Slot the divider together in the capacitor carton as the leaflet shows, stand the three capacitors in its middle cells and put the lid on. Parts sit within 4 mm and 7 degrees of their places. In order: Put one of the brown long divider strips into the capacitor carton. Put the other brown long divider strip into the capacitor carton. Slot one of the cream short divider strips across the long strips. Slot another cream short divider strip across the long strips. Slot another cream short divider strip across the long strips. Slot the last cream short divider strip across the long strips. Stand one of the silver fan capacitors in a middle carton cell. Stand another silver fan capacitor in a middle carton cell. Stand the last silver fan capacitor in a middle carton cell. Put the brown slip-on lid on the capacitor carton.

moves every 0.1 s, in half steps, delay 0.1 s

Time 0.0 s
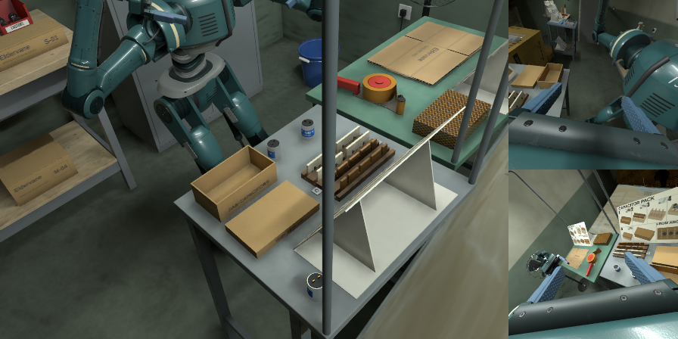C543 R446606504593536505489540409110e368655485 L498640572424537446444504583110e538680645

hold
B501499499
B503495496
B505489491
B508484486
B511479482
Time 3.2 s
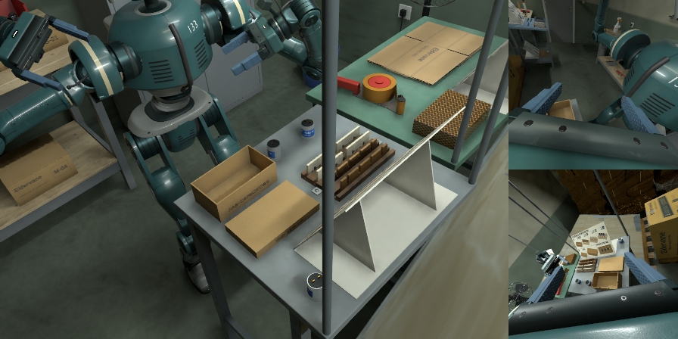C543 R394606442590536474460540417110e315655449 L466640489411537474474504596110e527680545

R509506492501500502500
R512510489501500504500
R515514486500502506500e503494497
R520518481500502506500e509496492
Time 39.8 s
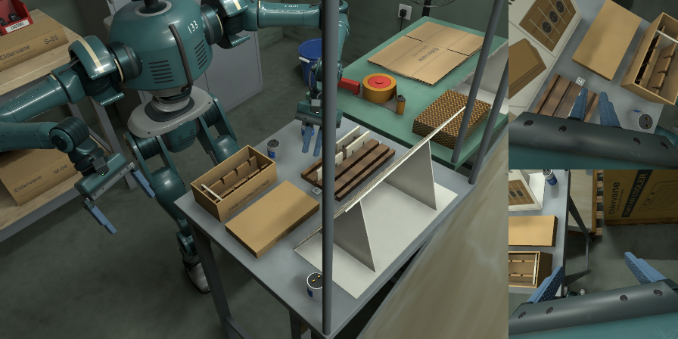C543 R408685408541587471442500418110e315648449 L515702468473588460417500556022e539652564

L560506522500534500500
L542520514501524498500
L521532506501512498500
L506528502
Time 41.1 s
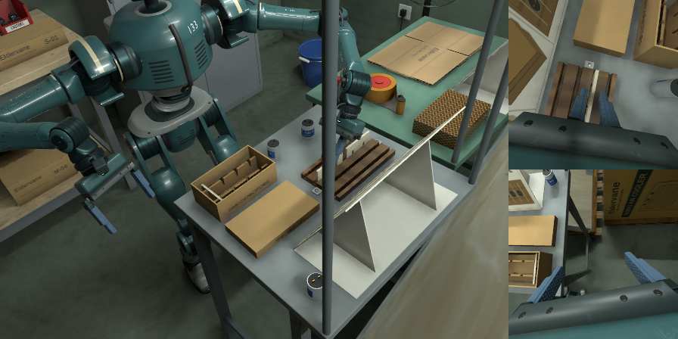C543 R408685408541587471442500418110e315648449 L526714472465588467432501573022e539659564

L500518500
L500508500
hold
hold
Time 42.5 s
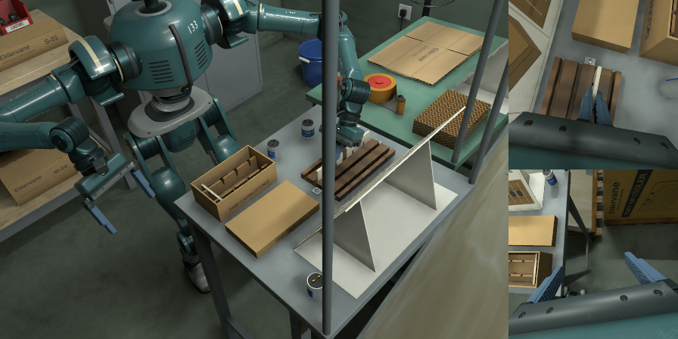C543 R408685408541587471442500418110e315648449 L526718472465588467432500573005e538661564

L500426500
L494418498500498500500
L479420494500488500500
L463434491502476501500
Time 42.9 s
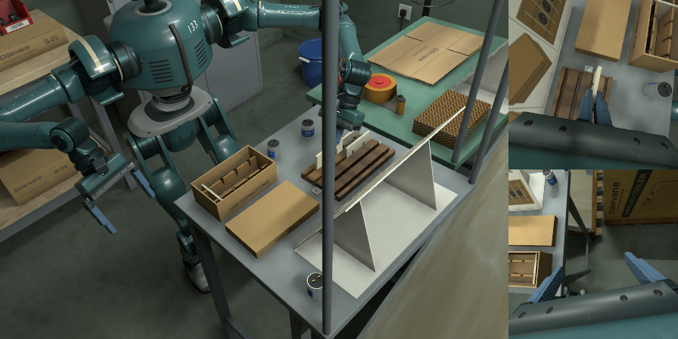C543 R408685408541587471442500418110e315647449 L525703471466588466431501572005e539654565

L451458488502468501500
L446480484502466501500
L442494485502464501500
L442498485502462501500
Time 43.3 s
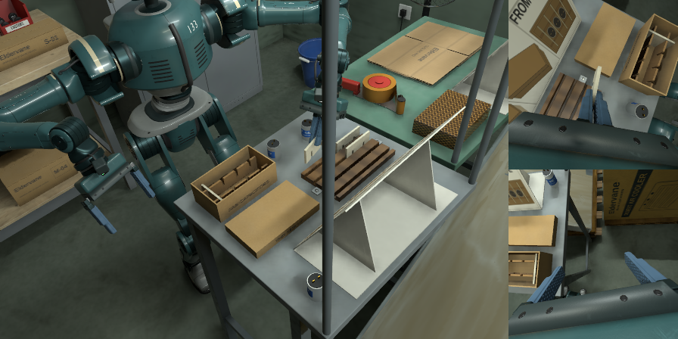C543 R408685408541587471442500418110e315647449 L515695469474588460416500554005e540650565

L442500485502462501500
L442500485502462501500
L444498486500462500500
L443498488502462501500
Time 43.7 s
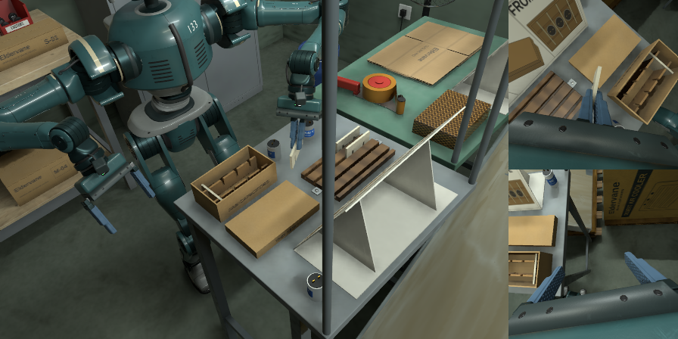C543 R408685408541587471442500418110e315647449 L502695465486589456404499529005e539648560

L443500488502462501500e490486449
L443500488502462501500e486486442
L443500488502462501500e483488439
L443500489502462501500e476490433
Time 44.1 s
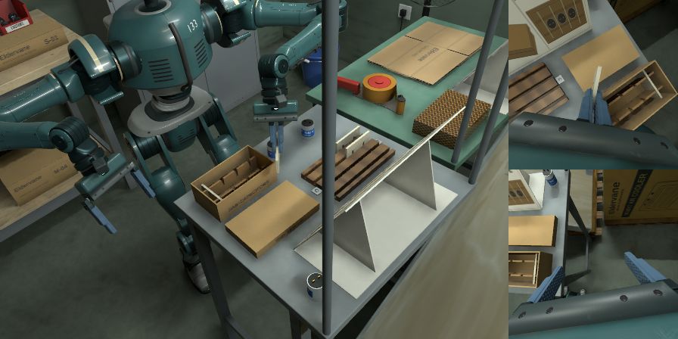C543 R408685408541587471442500418110e315647449 L490694463498589455400499502005e537645549

L443500489502462501500
L443498488502462501500
L443500488502462501500
L443500489502462501500
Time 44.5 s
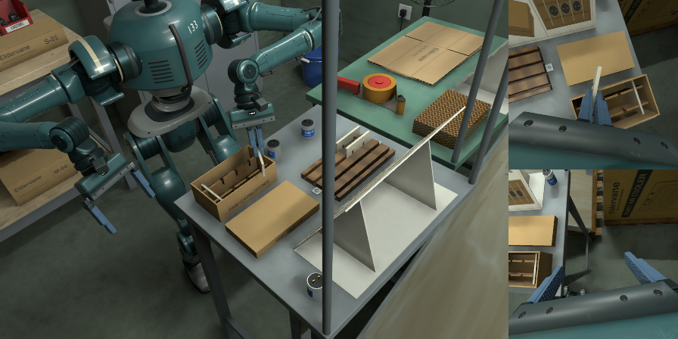C543 R408684408541587471442500418110e315648449 L478694461510590457403499474005e530644535

L441500489502462501500
L443498489502462501500
L442498491502462501500
L444502492502464501500
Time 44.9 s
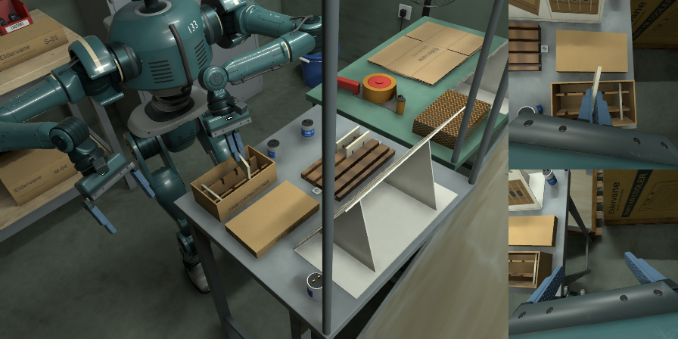C543 R408685408541587471442500418110e315648449 L465694458521590463414499448005e519643519

L452512492502470501500
L464522494500478500500
L480522496500488500500
L494518498
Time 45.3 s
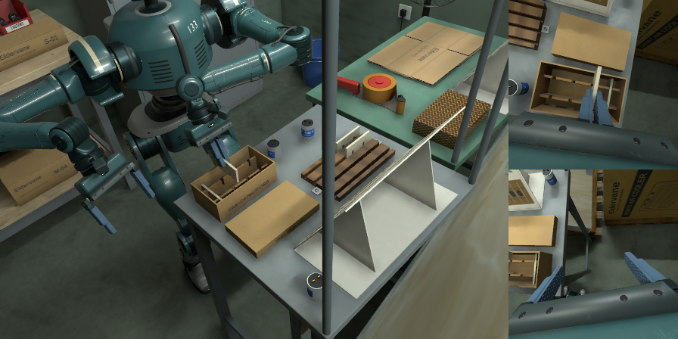C543 R408685408541587471442500418110e315648449 L456697457528591469426500432005e508644509

L500512500
hold
hold
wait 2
L502504501
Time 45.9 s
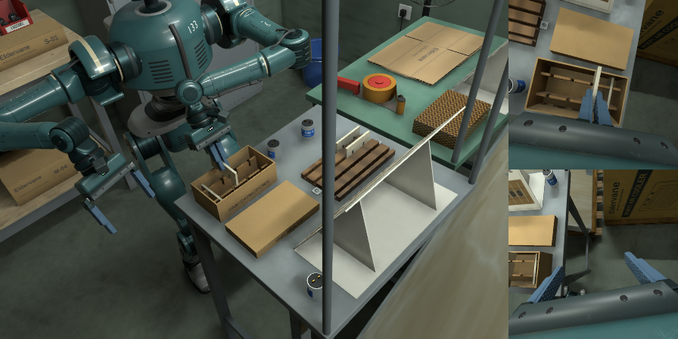C543 R408685408541587471442500418110e315648449 L456699457528591469427500432005e507646508

L502508501
L502512501501500502500
L500512500
L502510499
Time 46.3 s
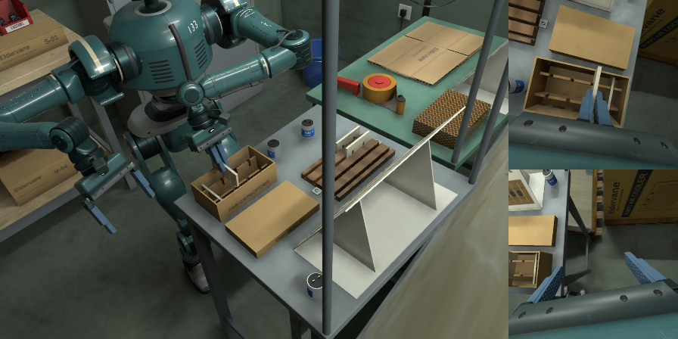C543 R408685408541587471442500418110e315648449 L456701457527591470427499432005e507647508

L503506497498500499500
L503506497495500496500
L500508500493500494500
L497514503494500492500
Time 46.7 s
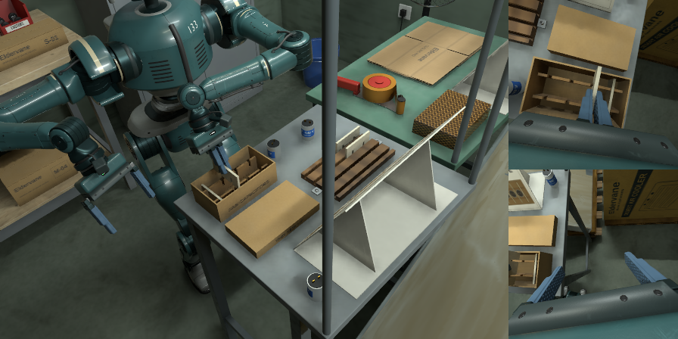C543 R408685408541587471442500418110e315648449 L457703457529590468427499432005e508648509

L495518503493500494500
L498520501495500496500
L500520500
L500522500
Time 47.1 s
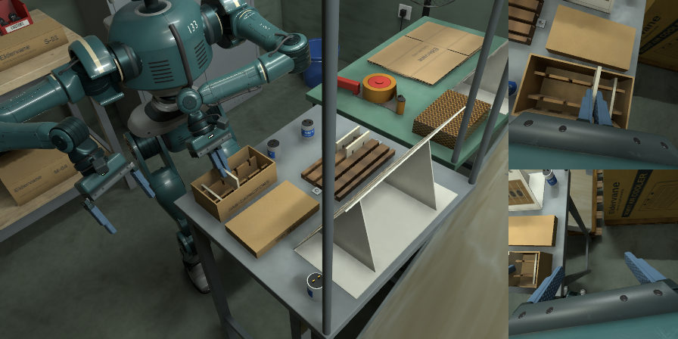C543 R408685408541587471442500418110e315648449 L456706457532588464427499432005e506649508

L500526500
L500530500e498508499
L500534500
L500536500
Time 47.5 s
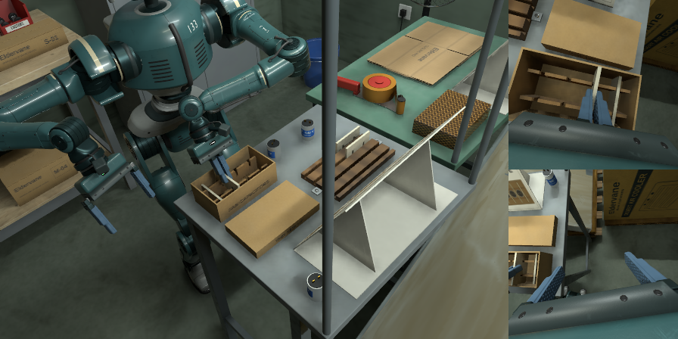C543 R408684408541587471442500418110e315647449 L456712457532588464427499432005e506651507

L500536500
L500524500
L500516500
hold
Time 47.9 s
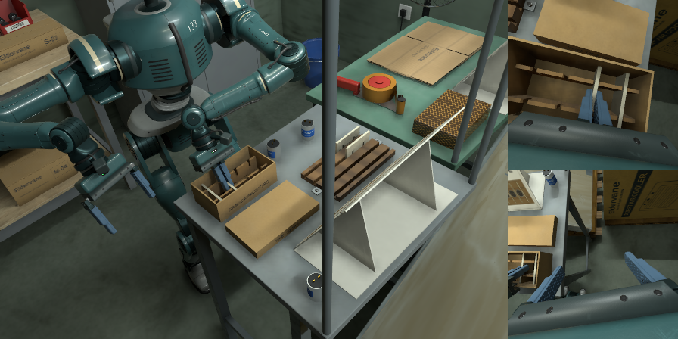C543 R408685408541587471442500418110e315647449 L456719457532588464427499432005e505655507

hold
hold
L500502500500500500510
L500502500500500500508
L500502500
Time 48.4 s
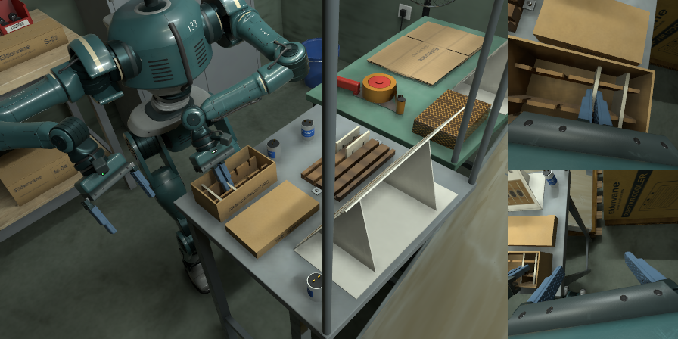C543 R408685408541587471442500418110e315647449 L456719457532588464427499432007e505655507

hold
hold
hold
L500476500
L500450500
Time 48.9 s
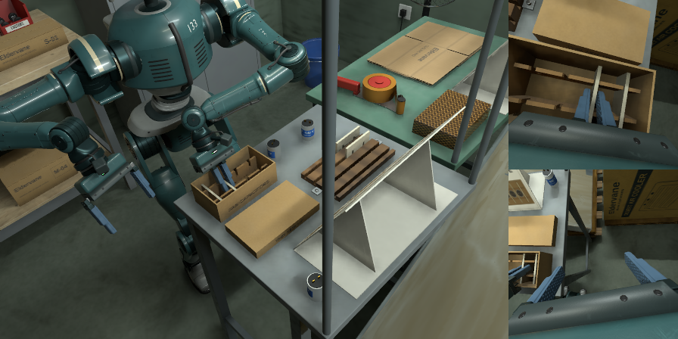C543 R408685408541587471442500418110e315647449 L456719457532588464427499432013e505655507

L504426501
L511420505500504500509
L533438516500518500500
L557466527502530499500
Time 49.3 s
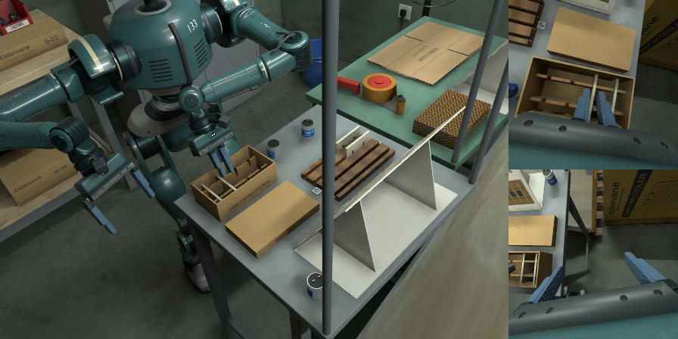C543 R408685408541587471442500418110e315647449 L458704458531587463425499434019e507648508

L572488531502536499500
L572498531500538500500
L571500533500538500500
L571500535500538500500
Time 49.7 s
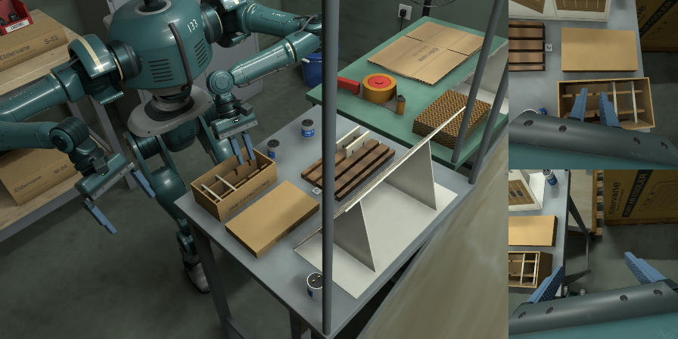C543 R408685408541587471442500418110e315647449 L473701464521587456410500456022e523644523

L571502533500538500500e555492610
L573502534500538500500e544492613
L573500534502538499500
L571500535502538499500
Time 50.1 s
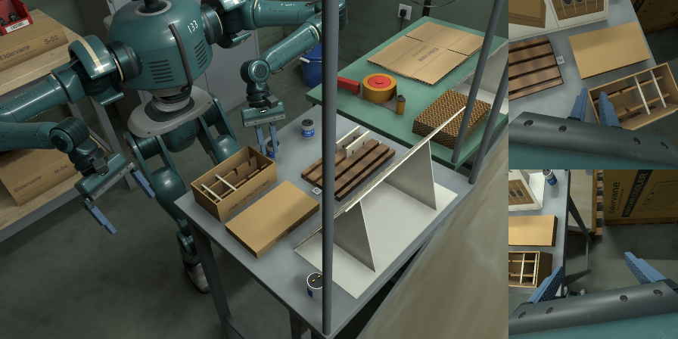C543 R408685408541587471442500418110e315647449 L488701471508587452402500482022e536643547

L571502535500538500500
L573502536500538500500
L573502536501538498500
L571500535501538498500
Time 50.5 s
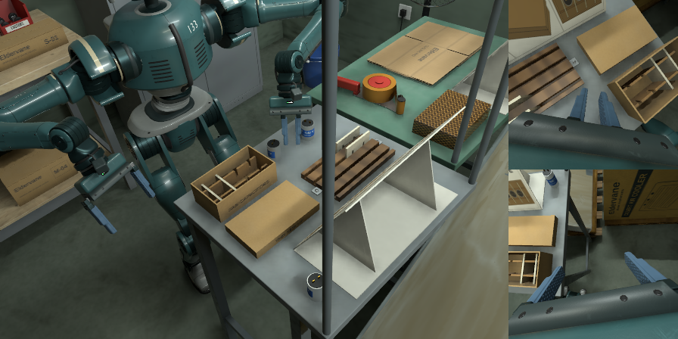C543 R408685408541587471442500418110e315647449 L504701479495588452401500510022e540644569

L571502535502540501500
L572502538502540501500
L572502538501540498500
L572500538501538498500e493500531
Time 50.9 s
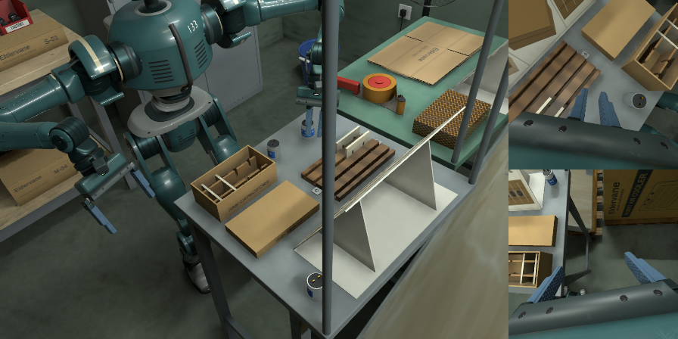C543 R408685408541587471442500418110e315647449 L519702487482588456407500537022e539645584

L572500538501538498500e494498519
L572502538500540500500
L570504537502540501500
L567506536501536498500
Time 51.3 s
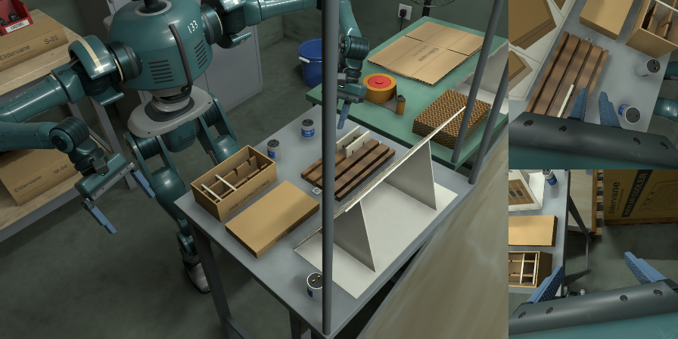C543 R408685408541587471442500418110e315647449 L535702495471588463421500562022e538646589

L545518524501524498500
L521532512501512498500
L505528504
L502516501
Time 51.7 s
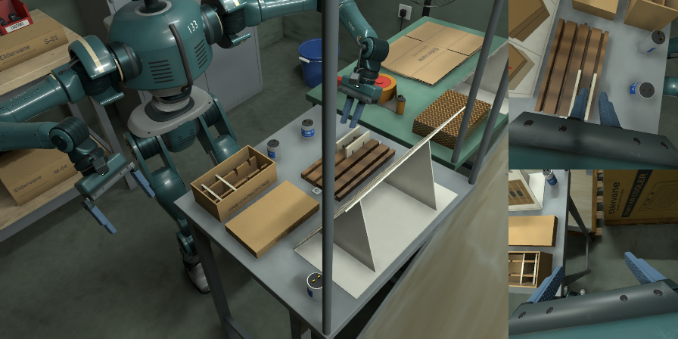C543 R408685408541587471442500418110e315647449 L543706499466589468432501573022e538647588

hold
hold
hold
L501518498
L501538498
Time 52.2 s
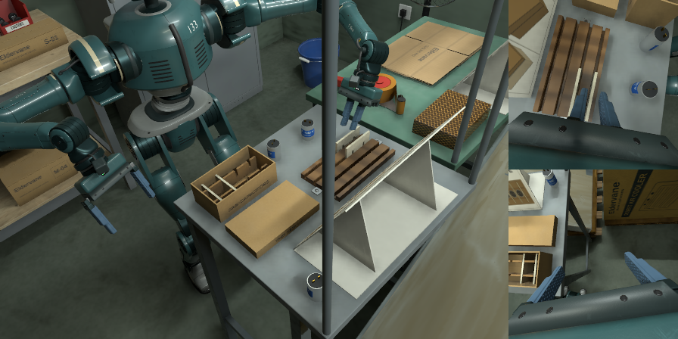C543 R408685408541587471442500418110e315647449 L543707499467589468432501573022e538648588

L500548500
L500542500
L499530502
L500518500
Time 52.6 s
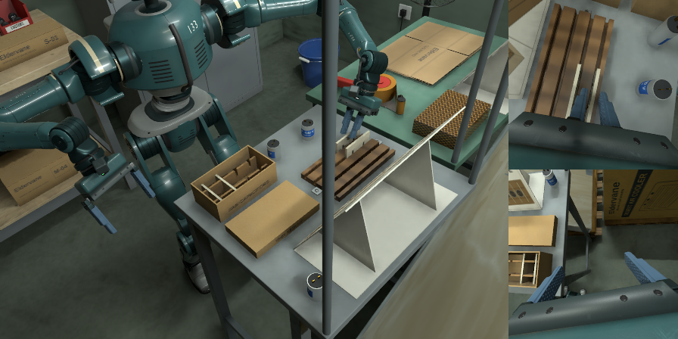C543 R408685408541587471442500418110e315647449 L543716499467589468432501573022e538650586

L500510500
hold
hold
L500498500500500500478
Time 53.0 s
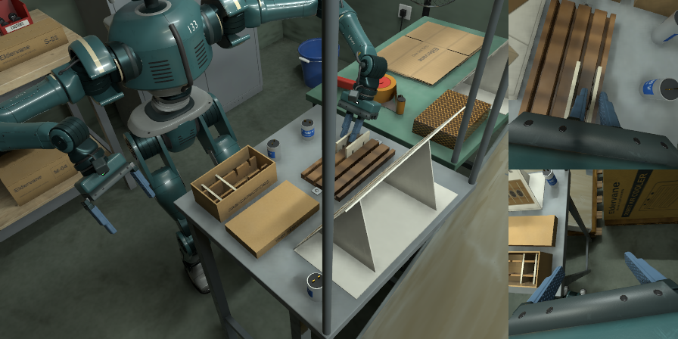C543 R408685408541587471442500418110e315647449 L543719499467589468432501573022e539651586

hold
hold
hold
hold
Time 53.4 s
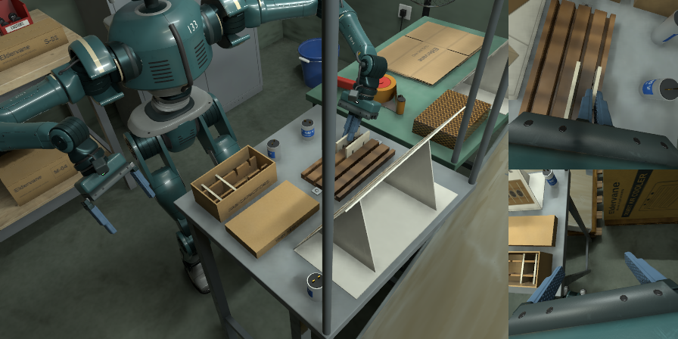C543 R408685408541587471442500418110e315647449 L543718499467589468432501573005e539651586

hold
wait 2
L500476500
L500450500
L500428500e500474508
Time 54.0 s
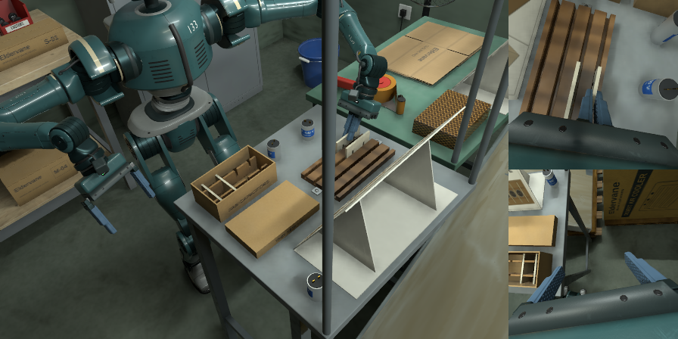C543 R408685408541587471442500418110e315647449 L543717499467589468432501573005e538651586

L497418497500498500500
L478422489502488501500
L460434480502478501500
L447456474502470501500
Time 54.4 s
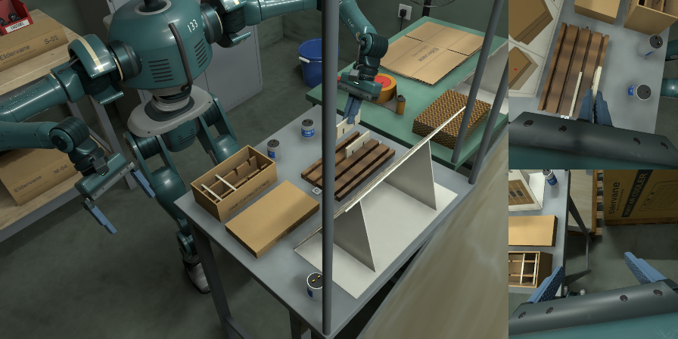C543 R408685408541587471442500418110e315647449 L540699498469589467427500569005e538645589

L439478472502466501500
L436494471502462501500
L436498469500462500500
L436500469500462500500e503484482
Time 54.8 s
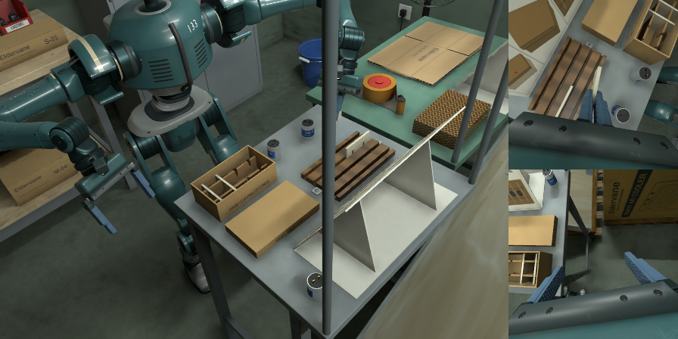C543 R408685408541587471442500418110e315647449 L529695492477589462414500551005e538644588

L436500471502462501500e505486468
L436498471502462501500e505484460
L436500471501462502500e506486452
L438500471501462502500
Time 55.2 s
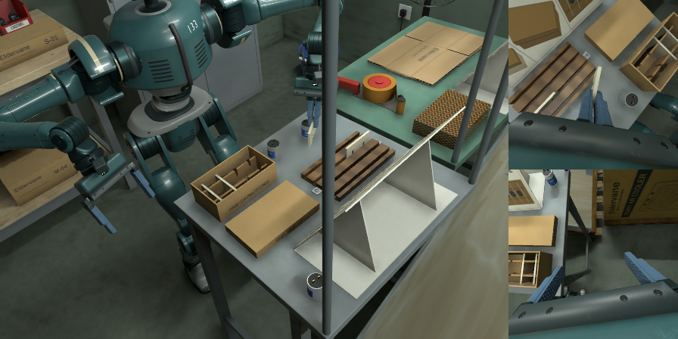C543 R408685408541587471442500418110e315647449 L515694486488590457403500526005e539641582

L438500471502462501500
L437500473502462501500
L435498473502462501500
L435498473502462501500
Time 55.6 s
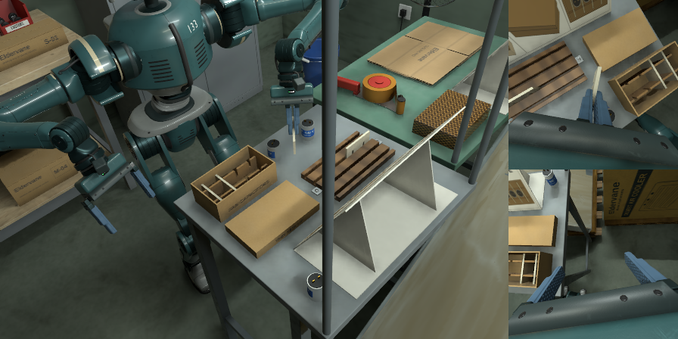C543 R408685408541587471442500418110e315647449 L502694480500590457400499498005e539638568

L437500473502462501500e479480402
L437500473502462501500e471480400
L437500473502462501500e465482400
L437498473502462501500
